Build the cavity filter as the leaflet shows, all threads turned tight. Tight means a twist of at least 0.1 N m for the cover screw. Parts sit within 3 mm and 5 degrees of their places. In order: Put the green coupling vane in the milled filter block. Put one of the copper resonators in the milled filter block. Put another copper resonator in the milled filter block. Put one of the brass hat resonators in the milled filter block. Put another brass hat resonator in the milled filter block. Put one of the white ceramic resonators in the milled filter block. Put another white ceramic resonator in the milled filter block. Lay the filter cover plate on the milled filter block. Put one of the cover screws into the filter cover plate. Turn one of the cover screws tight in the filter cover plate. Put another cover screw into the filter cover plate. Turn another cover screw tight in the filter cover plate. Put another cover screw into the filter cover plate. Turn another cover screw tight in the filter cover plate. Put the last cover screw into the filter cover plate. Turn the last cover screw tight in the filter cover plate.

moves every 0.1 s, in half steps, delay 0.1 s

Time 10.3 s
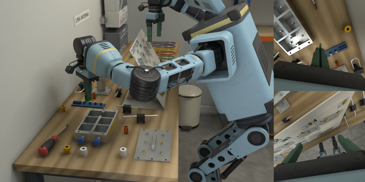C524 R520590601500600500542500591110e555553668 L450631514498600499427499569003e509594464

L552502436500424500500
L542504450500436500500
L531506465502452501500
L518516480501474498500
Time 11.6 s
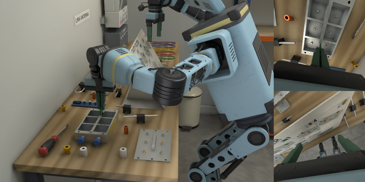C524 R520590601500600500542500591110e555553667 L463635499498600499401498516003e523590453

L499512502
L500512500
L500498500
hold
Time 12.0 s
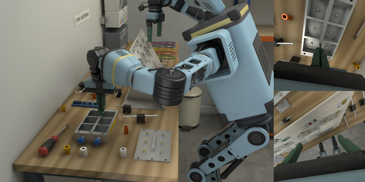C524 R520590601500600500542500591110e555553667 L463638500498600499401498516003e523590453

L500494500
hold
hold
hold
L500494500
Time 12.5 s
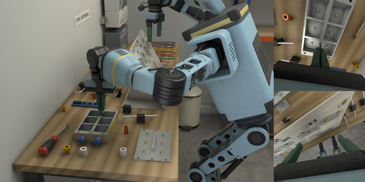C524 R520590601500600500542500591110e555553667 L463636500498600499401498516003e523590453

L501490498
L500492500
hold
hold
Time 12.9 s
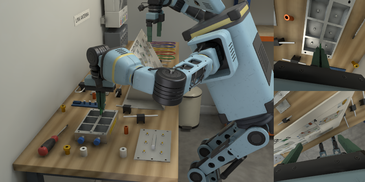C524 R520590601500600500542500591110e555553667 L463635500498600499401498516003e523590453

hold
L500502500
L500506500
L500510500
L500512500
L500512500
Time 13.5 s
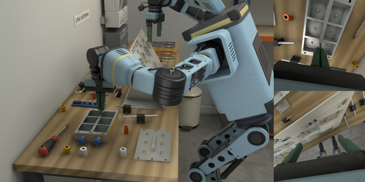C524 R520590601500600500542500591110e555553667 L463636500498600499401498516003e523590453

L500512500
L500512500
L500512500
L500512500502500499500
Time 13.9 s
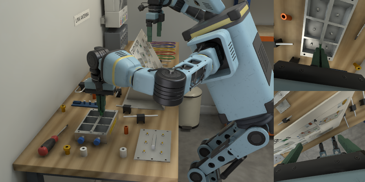C524 R520590601500600500542500591110e555553667 L463639500498600499401498516003e523590452

L500510500
L500512500500500500500
L500512500
L500510500
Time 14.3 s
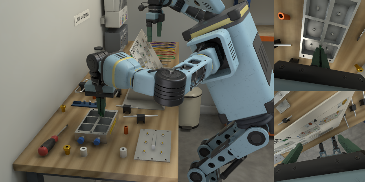C524 R520590601500600500542500591110e555553667 L463642500498600500401498516003e523591452

L500510500
L500512500
L500512500
hold
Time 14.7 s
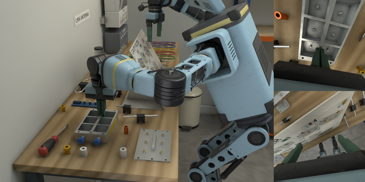C524 R520590601500600500542500591110e555553667 L463644500498600500401498516003e523591452

hold
hold
L500500500
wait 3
L498500499500500500510
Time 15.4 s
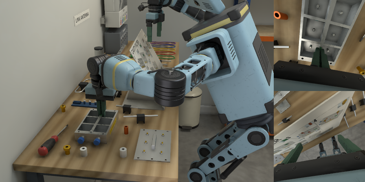C524 R520590601500600500542500591110e555553667 L463644500498600500401498516003e523591452

hold
L500500500
hold
L500498500
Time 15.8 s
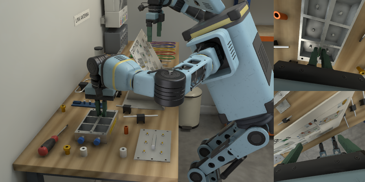C524 R520590601500600500542500591110e555553667 L462644500498600500401498516013e523591452

L500486500
L499468504
L495446517500498500500
L489440536502494499500
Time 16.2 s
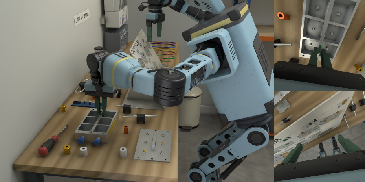C524 R520590600500600500542500591110e555553667 L462635502498600500401498514013e522591453

L482464570506482500500
L474494595510470501527
L470508602511468499500
L470508604511470499500
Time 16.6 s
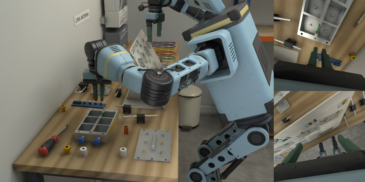C524 R520590601500600500542500591110e555553667 L457634520498600506400498496028e510596463

L470506604510470501500
L470506602510472501500
L471508600510472501500e457512560
L473508590510474501500
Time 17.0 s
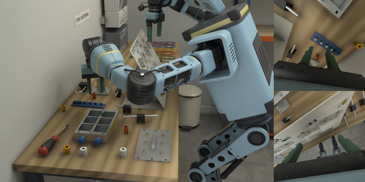C524 R520590601500600500542500591110e555553667 L450635542496599513403499474040e499600477

L480504567508480500500
L490502543506488500500
L494502519
hold
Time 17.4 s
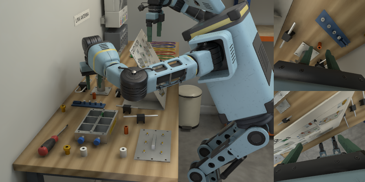C524 R520590601500600500542500591110e555553667 L447636553494598517406500465040e495601485

hold
hold
L498514501
L497528503
L496534505
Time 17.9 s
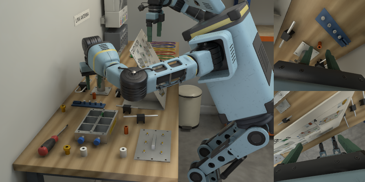C524 R520590601500600500542500591110e555553667 L447638553494598516406500465040e495602485

L496532505
L498528506
L498522506
L499514502
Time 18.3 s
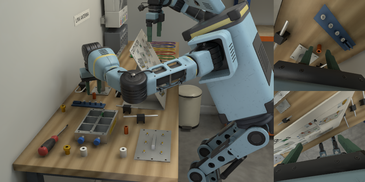C524 R520590601500600500542500591110e555553667 L446645554494598517406500465040e495605485

hold
L500500500500498500500
L500500500500498500460
hold
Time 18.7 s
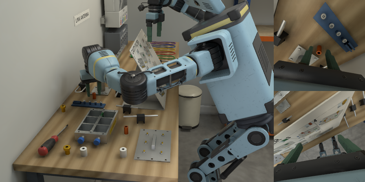C524 R520590601500600500542500591110e555553667 L446646554494598516407500464039e496605485

hold
hold
hold
hold
L500484500
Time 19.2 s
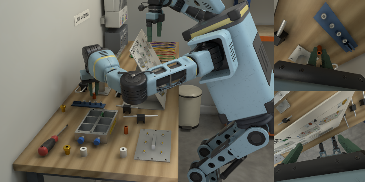C524 R520590601500600500542500591110e555553667 L446646554494598516407500464015e496605485

L501464498
L501438490
L501424475500498500500
L503442449500484500500
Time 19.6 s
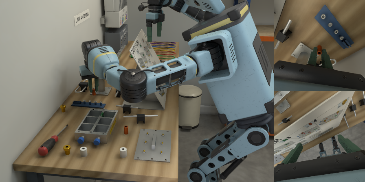C524 R520590601500600500542500591110e555553667 L446636552493598517407500464015e495601484

L504472422500466500500
L507492406500460500500
L508500396500460500500
L506500395501460498500
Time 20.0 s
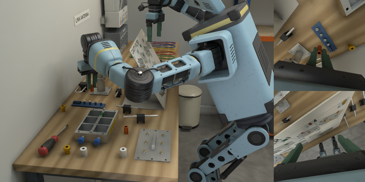C524 R520590600500600500542500591110e555553667 L447630535489598515418500442015e504598470

L506500395501460498500
L506500395500460500500
L506502395500460500500
L506502393500460500500
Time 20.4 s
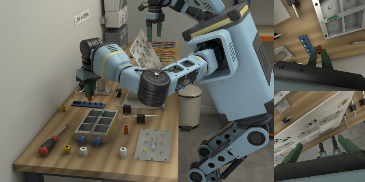C524 R520590601500600500542500591110e555553668 L449630512485598511439500421015e516593458

L506500393500460500500
L506500395500462500500
L506500395500460500500
L506502410500464500500
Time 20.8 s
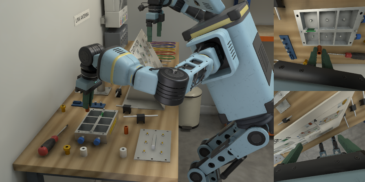C524 R520590601500600500542500591110e555553668 L450630488482598507466500406015e528587449

L505506426498470499500
L503518453498482499500
L500526477
L500518494
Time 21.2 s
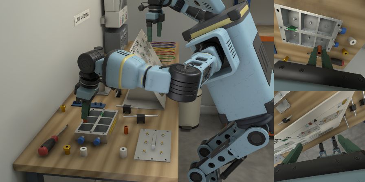C524 R520590601500600500542500591110e555553668 L451633474482598503484500401015e533584447

L501506498500500500500
hold
hold
hold
L500504500
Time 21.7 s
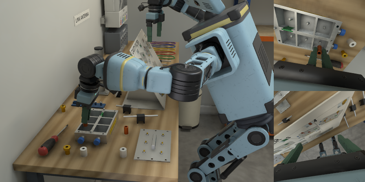C524 R520590601500600500542500591110e555553667 L451634474482598503484500401015e533584447

L500508500
L501510498
L501510498
L502512499
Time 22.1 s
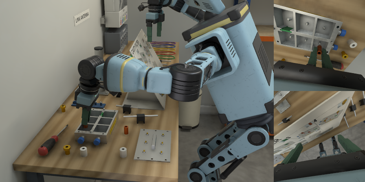C524 R520590601500600500542500591110e555553667 L451636473482598503484500401015e534584447

L502512499
L500512500
L500512500
L500510500
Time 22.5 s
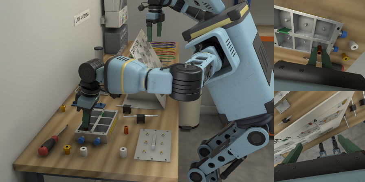C524 R520590601500600500542500591110e555553667 L452639473482598503484500401015e534584447

L500510500
L500512500
L500512500
L500510500
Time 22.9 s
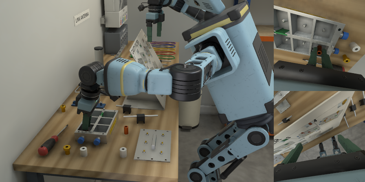C524 R520590601500600500542500591110e555553667 L452642473482598503484500401015e534584447

L500512500
L500512500
L500510500
L500506500
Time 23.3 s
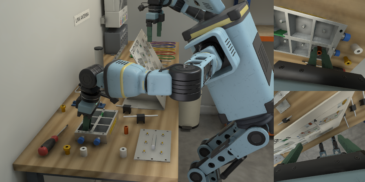C524 R520590601500600500542500591110e555553667 L452644473482598503484500401015e534584447

hold
hold
L501504498500500500510
L501504498500500500506
hold
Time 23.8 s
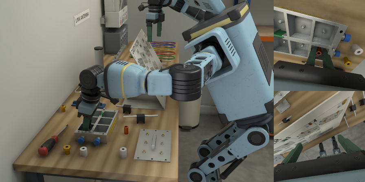C524 R520590601500600500542500591110e555553667 L452644473481598502484499401024e534584447

hold
L499494502
L499482502
L504464501e501504498
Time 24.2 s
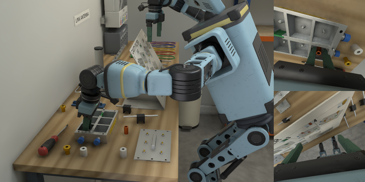C524 R520590601500600500542500591110e555553667 L452643473481598503484499401021e534584447

L513444500
L532444503499500496500
L566472509497500489500
L588496511498500485500
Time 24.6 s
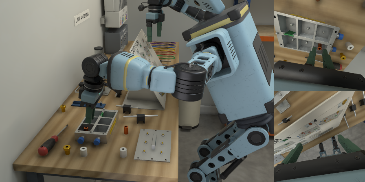C524 R520590601500600500542500591110e555553667 L462633475486599501484499401021e539582445

L597508512498500485500
L597510512498500485519e556476487
L590510512498500485500e549486489
L574508511500500487500e540488493
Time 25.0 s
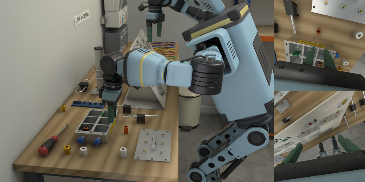C524 R520590601500600500542500591110e555553667 L480635477495600500484499401040e550577442

L552506507500500492500
L530506503500500494500
L512502501
hold
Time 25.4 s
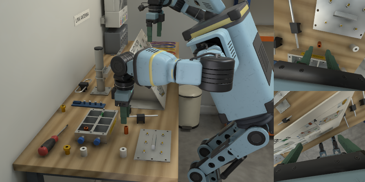C524 R520590601500600500542500591110e555553668 L488636478500600500484500401040e555575441

hold
L500514500
L502528501
L502534501
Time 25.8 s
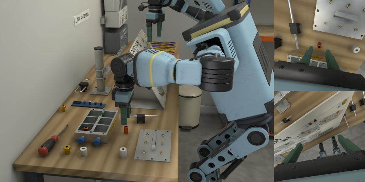C524 R520590601500600500542500591110e555553668 L488639478500600500484500401040e554575441

L500532500
L500528500
L500524500
L500514500
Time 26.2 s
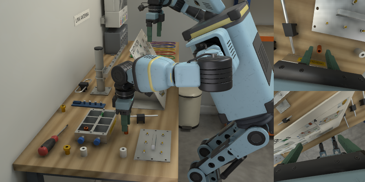C524 R520590601500600500542500591110e555553668 L488645478500600500484500401040e554575442

hold
hold
L500498500500500500460
hold
L500500500
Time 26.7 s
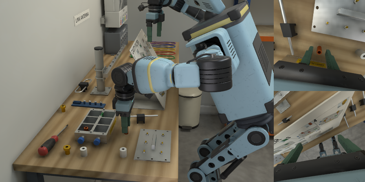C524 R520590601500600500542500591110e555553668 L488645478500600500484500401024e553575442

hold
hold
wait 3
L500488500
L500470500
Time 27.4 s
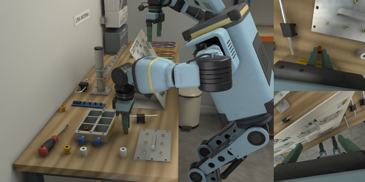C524 R520590601500600500542500591110e555553668 L488644478500600500484500401015e554575442

L493446502
L482430505
L452442513e452522507
L427468522e421538514
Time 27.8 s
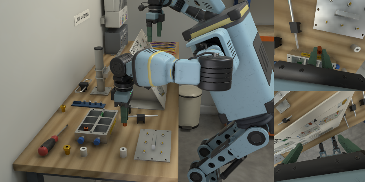C524 R520590601500600500542500591110e555553667 L485633479500600500484500401015e550577442

L419492526
L429504523
L456516514
L481522507
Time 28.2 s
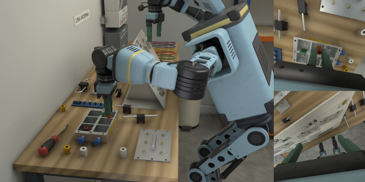C524 R520590601500600500542500591110e555553667 L469631484501600500484500401015e535584446

L496516501
L500506500
hold
L500500500
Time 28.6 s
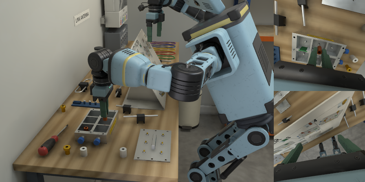C524 R520590601500600500542500591110e555553667 L468634484500600500484500401015e534584447

hold
L500504500
L499508502
L497512503
L497512503
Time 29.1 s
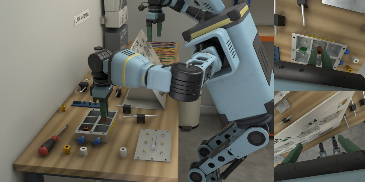C524 R520590601500600500542500591110e555553667 L468636485500600500484500401015e534584447

L499512502
L500510500
L500510500
L500512500
